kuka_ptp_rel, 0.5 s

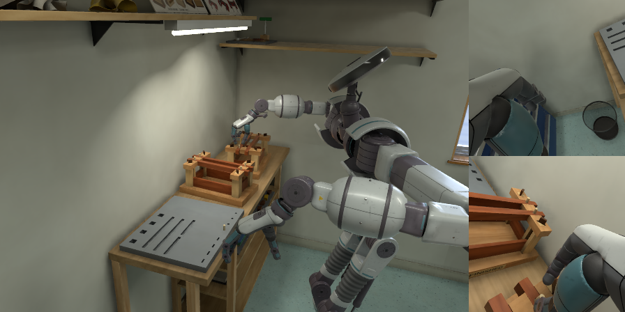R joints 126 110 -111 108 96 -51 -18, 482 -661 214, 8 3 -100, 97 23 8, 12, tips 22 34 154, 23 79 155, 9 55 93. L joints 106 104 -89 131 72 -58 32, 479 496 266, 0 0 -100, -100 0 0, 119, tips 22 14 152, 30 -130 154, 6 -130 154. Torso joints 529. Base. Camera 562 1358 920, -2 -93 -37, -100 2 2

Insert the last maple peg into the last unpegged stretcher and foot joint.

R: PTP_REL {A1 -1.39, A2 -2.71, A3 -0.69, A4 12.85, A5 -12.72, A6 2.16, A7 20.55}
R: GRIP(10.4)
R: SET_thumb({thumb_x -0.1, thumb_y 0.9, thumb_z -0.4})
L: PTP_REL {A1 -0.05, A2 -0.11, A3 -0.05, A4 0.09, A5 -0.17, A6 -0.09, A7 0.21}
